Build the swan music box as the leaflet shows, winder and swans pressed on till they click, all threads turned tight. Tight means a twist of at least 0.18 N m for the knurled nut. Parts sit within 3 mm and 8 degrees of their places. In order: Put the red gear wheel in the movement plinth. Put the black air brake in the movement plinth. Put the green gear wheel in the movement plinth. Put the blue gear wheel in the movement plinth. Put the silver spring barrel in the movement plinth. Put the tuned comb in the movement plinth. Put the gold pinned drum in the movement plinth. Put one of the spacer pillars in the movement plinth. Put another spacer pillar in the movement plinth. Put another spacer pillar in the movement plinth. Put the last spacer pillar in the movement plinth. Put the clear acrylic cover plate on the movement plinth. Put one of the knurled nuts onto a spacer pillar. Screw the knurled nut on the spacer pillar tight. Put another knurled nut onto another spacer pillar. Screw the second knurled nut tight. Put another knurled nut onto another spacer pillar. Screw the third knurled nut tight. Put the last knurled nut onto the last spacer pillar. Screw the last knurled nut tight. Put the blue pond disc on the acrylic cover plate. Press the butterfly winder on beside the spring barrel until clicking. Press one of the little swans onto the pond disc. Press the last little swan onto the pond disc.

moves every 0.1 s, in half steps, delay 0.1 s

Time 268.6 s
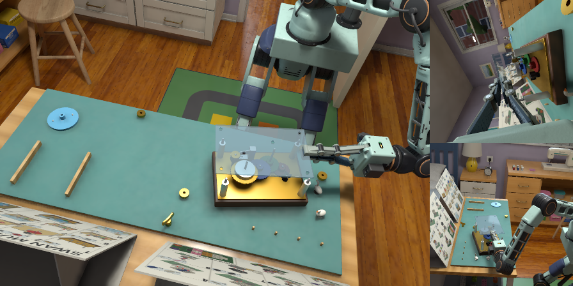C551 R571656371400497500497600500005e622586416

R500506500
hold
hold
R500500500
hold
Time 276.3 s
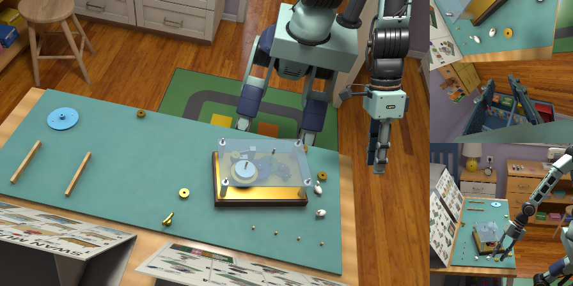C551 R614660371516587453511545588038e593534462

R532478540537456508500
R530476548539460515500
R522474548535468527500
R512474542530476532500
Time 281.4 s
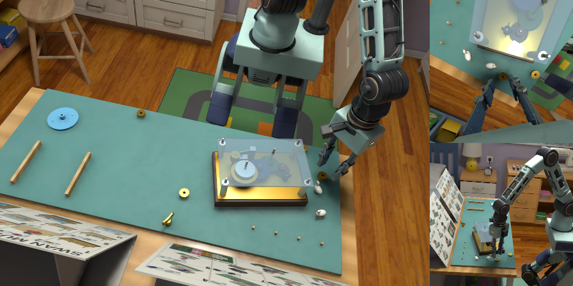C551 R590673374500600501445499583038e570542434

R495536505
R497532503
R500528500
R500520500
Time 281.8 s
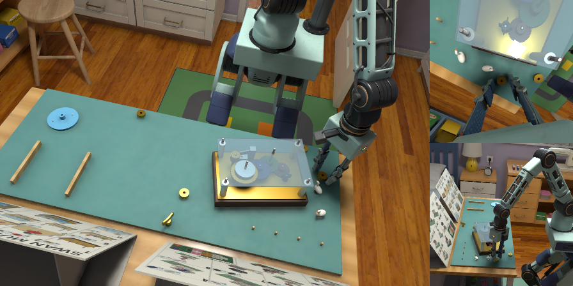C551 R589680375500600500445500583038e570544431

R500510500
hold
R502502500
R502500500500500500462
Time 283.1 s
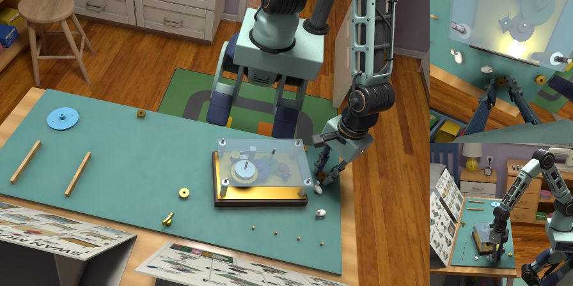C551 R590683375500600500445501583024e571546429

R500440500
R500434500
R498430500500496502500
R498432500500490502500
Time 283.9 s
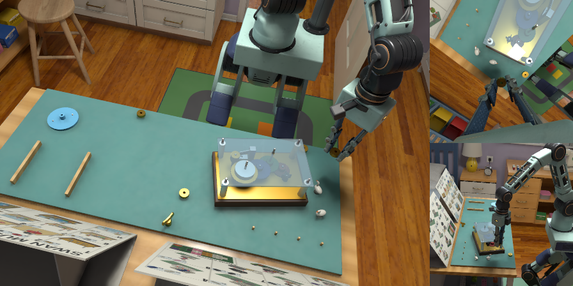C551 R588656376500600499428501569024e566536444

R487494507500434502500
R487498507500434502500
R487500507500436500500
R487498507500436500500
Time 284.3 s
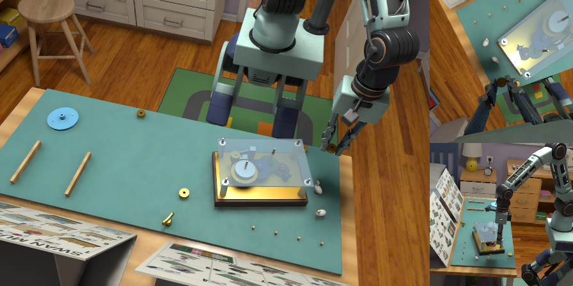C551 R586654377500600500404500527024e564535446

R487498507500436500500
R487498505500436502500
R487498505500434502500
R487498507500436500500
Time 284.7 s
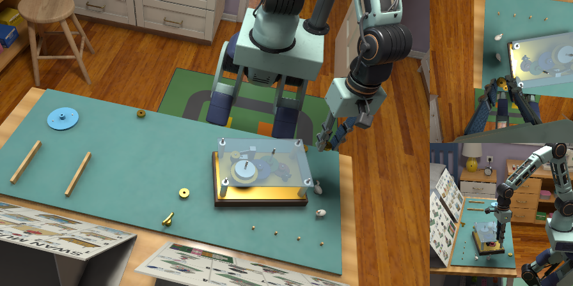C551 R583654378500600499402500479024e561534448

R487500507500434500500
R487498507500436500500
R487498505500436502500
R487498507500434502500
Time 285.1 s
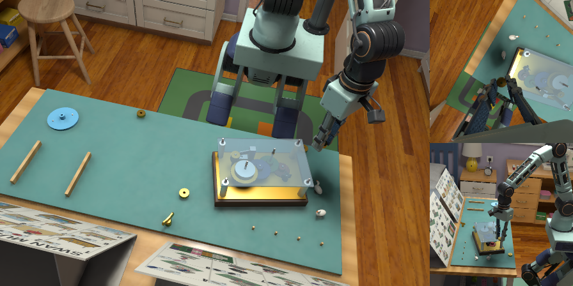C551 R580654380500600499425500434024e559534449

R487500507500436500500
R487498507500436500500
R487498505500434500500
R487498507500434500500
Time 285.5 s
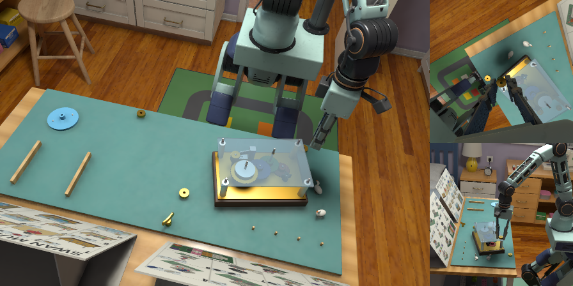C551 R577653381500600499465499406024e556533451

R487500507500436500500
R487500507500436502500
R487498505500434502500
R487498505500434500500
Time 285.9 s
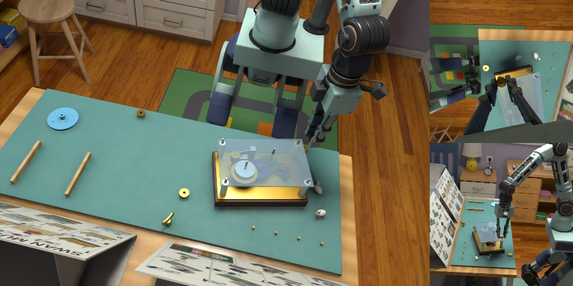C551 R574653383500600500513500401024e554533452

R487498507500434500500e483500506
R487498507500436500500
R487498507500436500500
R487498507500436500500
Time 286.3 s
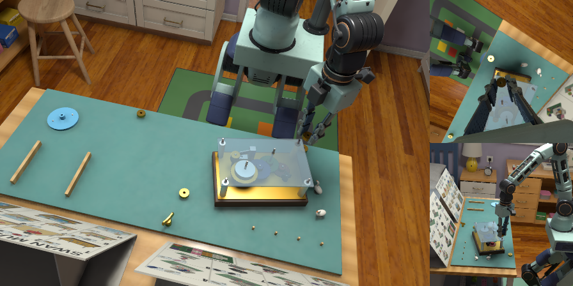C551 R572653384500600500559500419024e551533454

R489500505500442500500
R491502504500452500500
R493506504500466502500
R497508503500478500500
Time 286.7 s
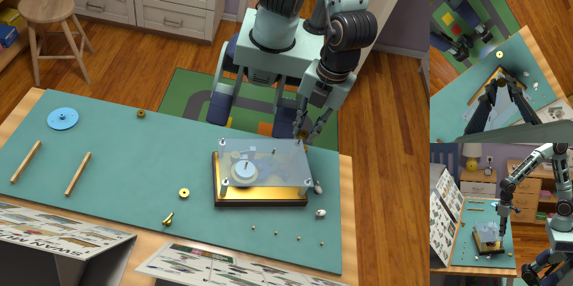C551 R569653386500600500586500449024e549533455

R498508500500490500500
R498506500
hold
R500500500500500500500
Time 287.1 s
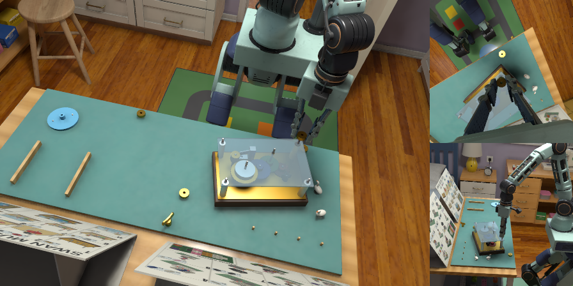C551 R569655386500600500589500455024e549533454

R500500500
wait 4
R500502502
R500502502502500501500
R500504500
R500504500
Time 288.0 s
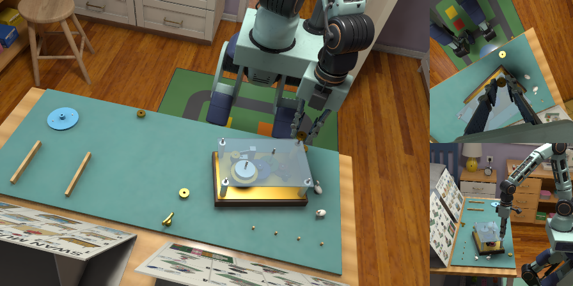C551 R569655386500600500589501455024e549533454

R500504500500500502500
R500504502
R500506500
R500508500
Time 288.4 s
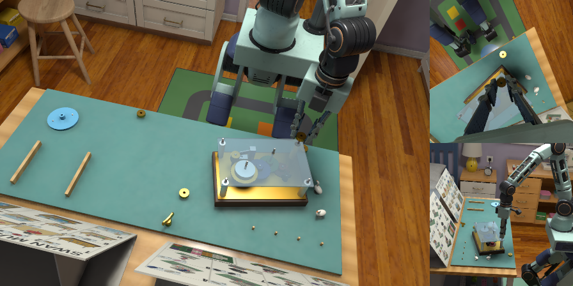C551 R569656386498600501589502455024e548534453

R500510500
R500510500
R500510500
R500506500500508500500
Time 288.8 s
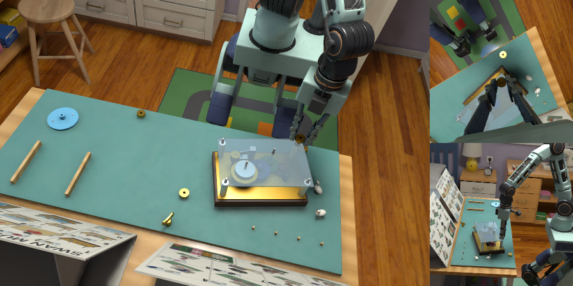C551 R569658386498600501590502455024e548534451

R500502500500548500500
R500502500500592500500
R500502500500614500500
R500502500500620500500
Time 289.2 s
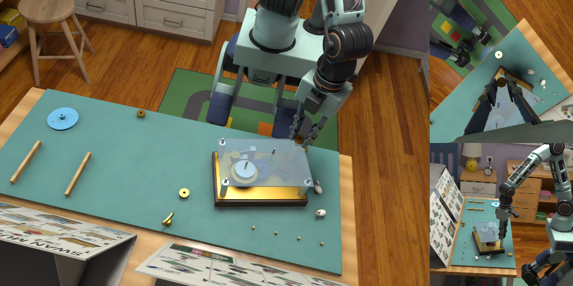C551 R569659386499600502569502427024e549534451

R498502500500618500500
R498502500500618500500
R498502500500620500500
R498502500500620500500
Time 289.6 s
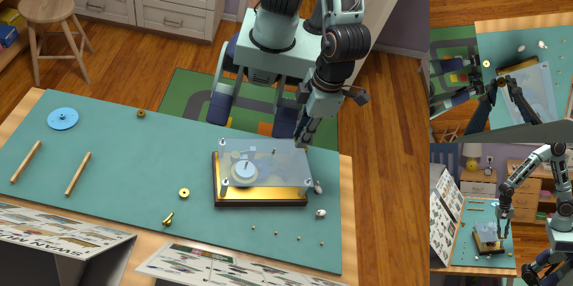C551 R569659386500600502486502401024e553533451

R498502500500620500500
R499502502500616500500
R497502503500616500500
R499502502500618500500
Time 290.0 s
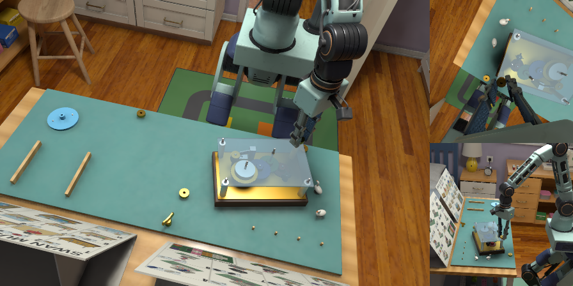C551 R569659386502600501420502440024e556533452

R499502502500618500500
R499502502502616500500
R499502504502616500500
R499502504500618500500
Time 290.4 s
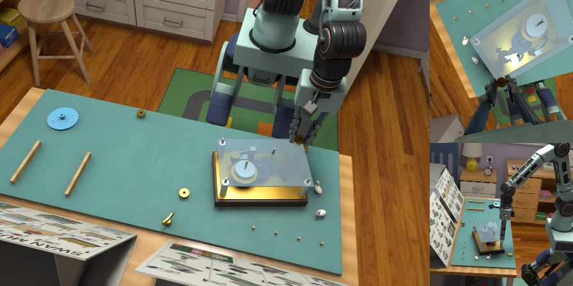C551 R569659386502600499403502524024e559532454

R499502504500618500500
R501502504502618500500
R501502504502618500500
R501502504500618500500
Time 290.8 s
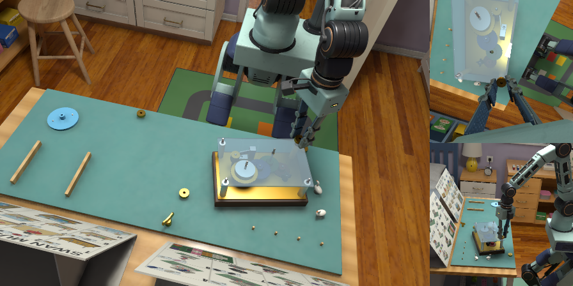C551 R569659386500600498468502595024e562532454

R501502504500618500500
R500502502500616500500
R502502501500618500500
R502502501500610498512
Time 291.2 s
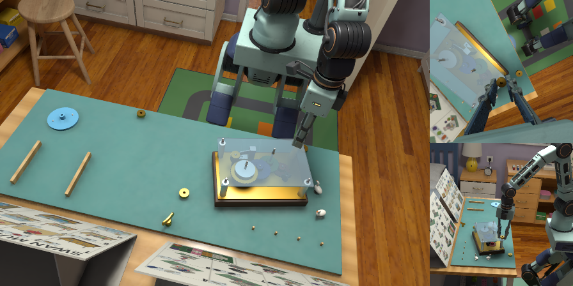C551 R569659386498600499553502585024e564532454

R500500502501566498500
R500498502501512496500
R500498500501450498500
R500500500500404500500
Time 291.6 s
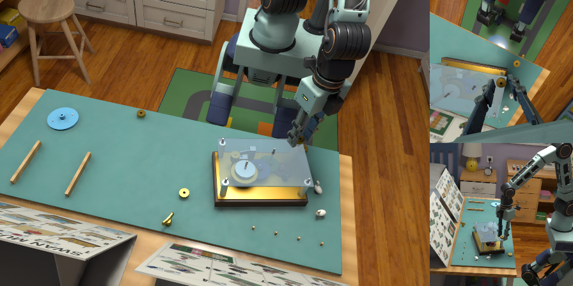C551 R569659386499600500587501549036e565532454

R500500498500386500500
R498500500500382500500
R498500500500382500500
R500500500500384500500
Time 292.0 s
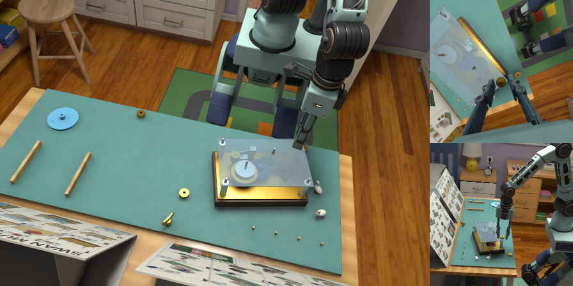C551 R569659386500600500525500597036e563532454

R500500500500382500500
R500500500500382500500
R500500500502382500500
R500500498502382500500
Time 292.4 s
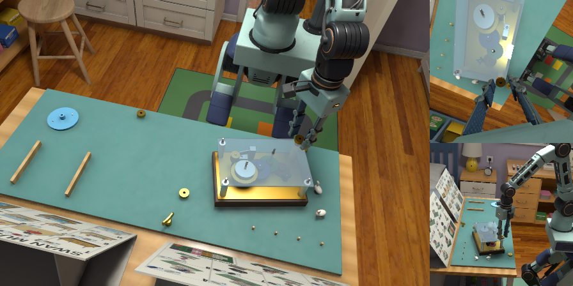C551 R569659386500600500441500581036e561532454

R498500499500384500500
R498500500500382500500
R500500500500382500500
R501500498500380500500
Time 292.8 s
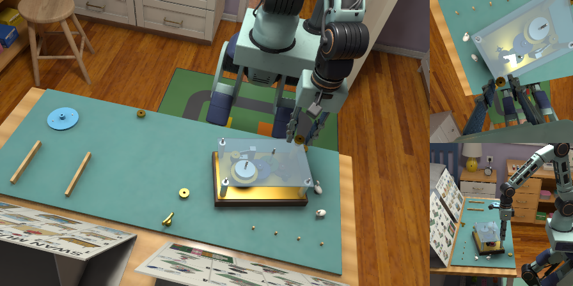C551 R568659386500600500400500505036e559533453

R500500500500384500500
R500500500500382500500
R500500500500380500500e481502496
R502500500500380500500
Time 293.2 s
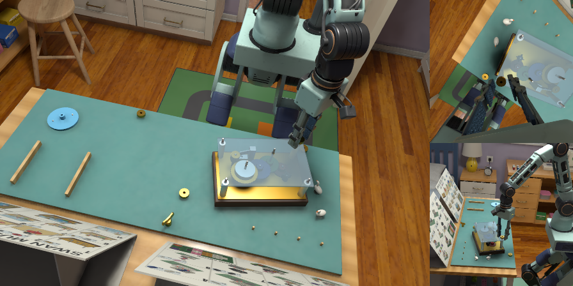C551 R568659386500600500433500426036e556533453

R500500500500382500500
R502500500500384500500
R500500500500382500500
R500500500500382500500
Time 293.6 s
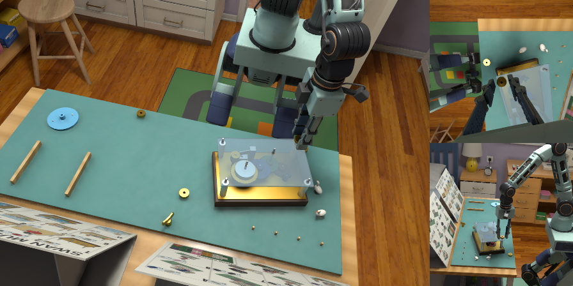C551 R569659386500600500517500401036e552533452

R500500500500384500500
R500500500500384500500
R500500500500382500500
R500500502500390500464
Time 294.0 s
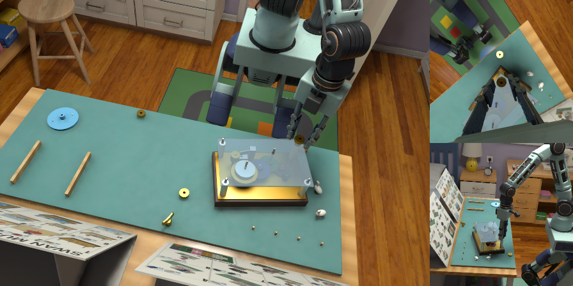C551 R569659386500600500587500451036e549534452

R500500502500438500500
R500500500500482500500
hold
hold
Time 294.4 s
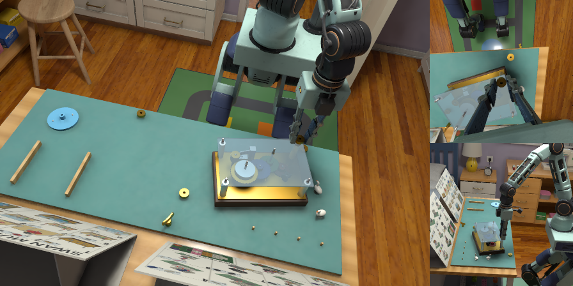C551 R569659386499600500600501500025e546534451

hold
hold
R500502500500550500500
R500502500500600500500
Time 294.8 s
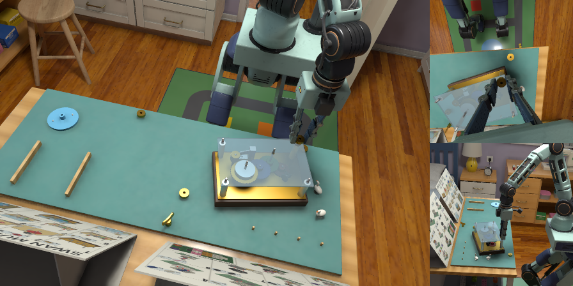C551 R569659386499600500600501499024e546534451

R500502498500616500500
R500502498500616500500
R500502498500618500500
R498502499500618500500
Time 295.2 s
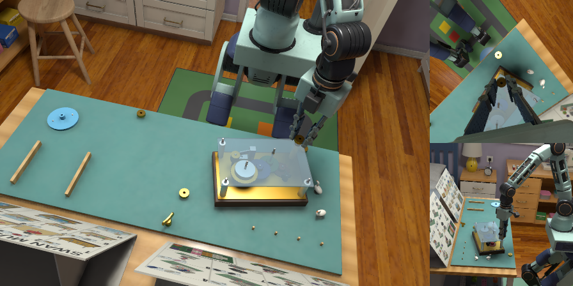C551 R569659386500600500568501427024e550534452

R498502499500616500500
R498500500500616500500
R496500501500618500500
R496502501500618500500
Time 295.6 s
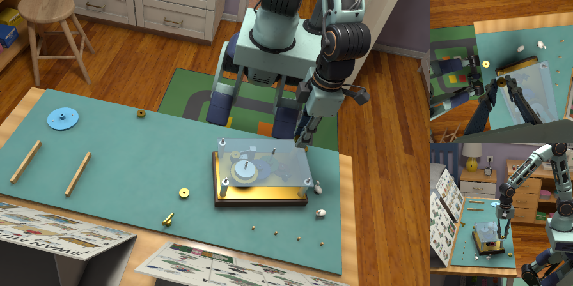C551 R569659386500600501497501400024e554533452

R496502501500618502500
R497502503500616502500
R497500503500618502500
R497500503500620500500
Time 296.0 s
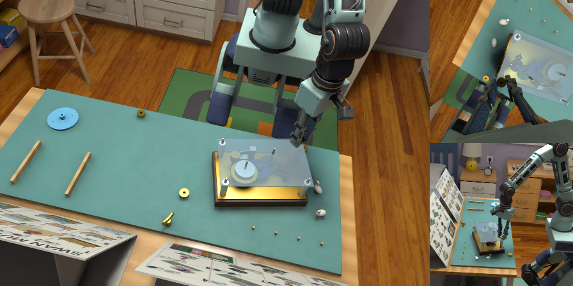C551 R569659386500600500414500448024e557533453

R497500505500620500500
R499502504500618502500
R499502504502620500500
R499502504502616500500
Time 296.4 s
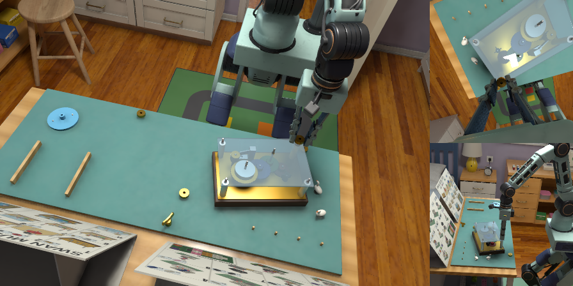C551 R569659386500600499406500535024e560532453

R501500504502616500500
R501500504502618500500
R501500504502620500500
R501500504500616500500
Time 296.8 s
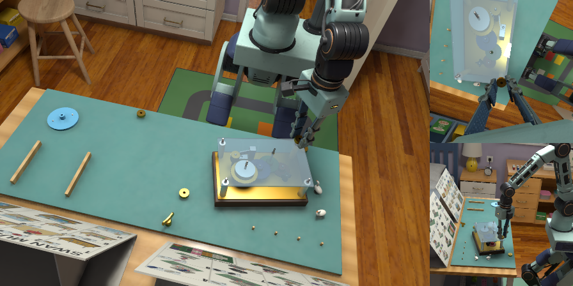C551 R568659386500600500469500595024e562532453

R503502503500616500500
R502502501502618500500
R502500501500618500500
R502500501500608500512
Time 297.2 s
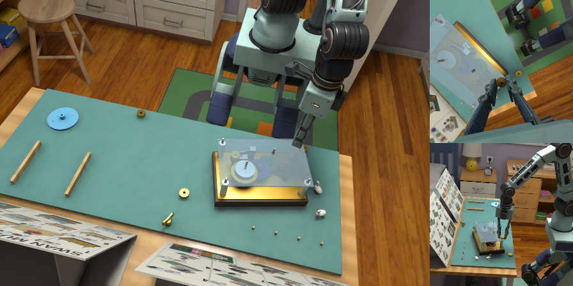C551 R568659386500600500554500584024e564532453

R502500501500566500500
R502500500500512500500
R502500500500450500500
R500500502500402500500
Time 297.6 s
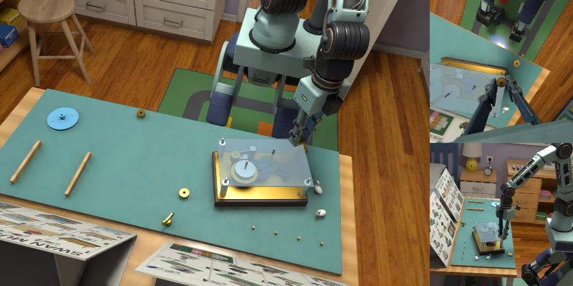C551 R569659386500600500587500549025e566532454

R499500502500384500500
R498500500500384500500
R500500498500384500500
R500500500500382500500
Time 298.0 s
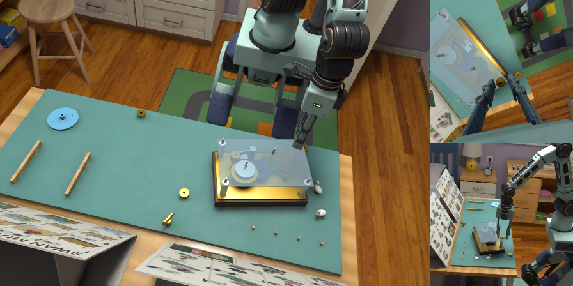C551 R569659387500600500526500597036e564532454

R500500500502382500500
R498500500500382500500
R498502499500380500500
R500500500500382500500
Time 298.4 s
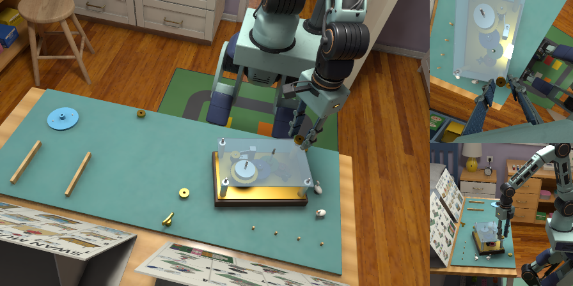C551 R569659386500600500441500581036e561532453

R500500500500384500500
R500500500500382500500
R500500498500382500500e483502496
R500500498500382500500
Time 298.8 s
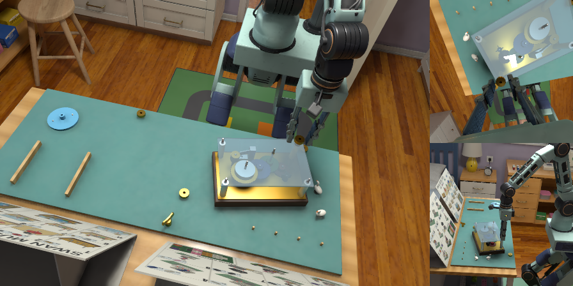C551 R568659386500600500400500504036e559532453

R500500500500384500500
R502500500500384500500
R500500500500384502500
R500500500500384500500
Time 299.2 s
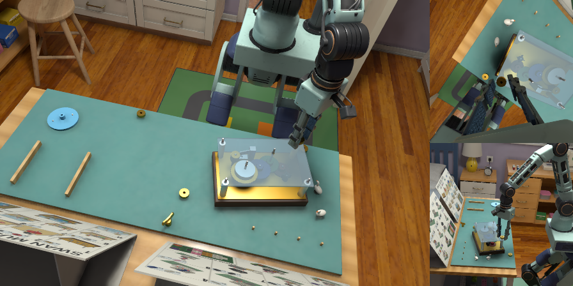C551 R569659386500600500434500425036e556533453

R500500500500384500500
R500500500500384500500
R500500500500384500500
R500500500500382500500
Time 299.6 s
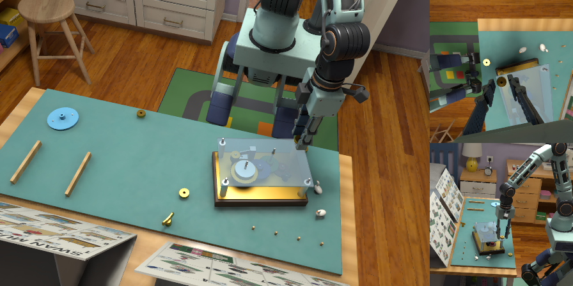C551 R569659386500600500517500401036e553533452

R500500500500382500500
R502500500500384500500
R500500500500380500500e472506494
R500500500500392500464
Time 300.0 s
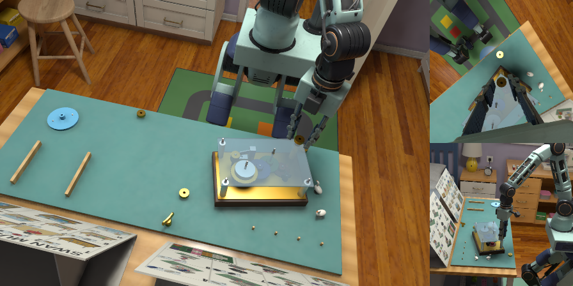C551 R569659386500600500587501451036e549534451

R500502500500438500500
hold
R500500502
hold
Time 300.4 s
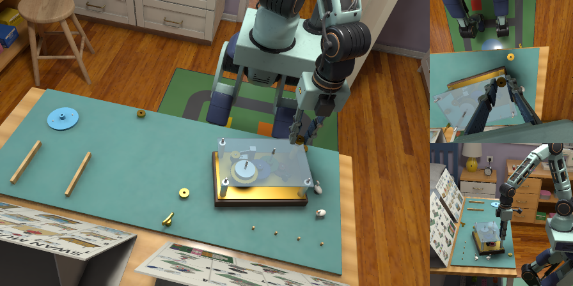C551 R569659386499600500600501500025e545535451

hold
hold
hold
R500500500500550500500
R500500500500600498500
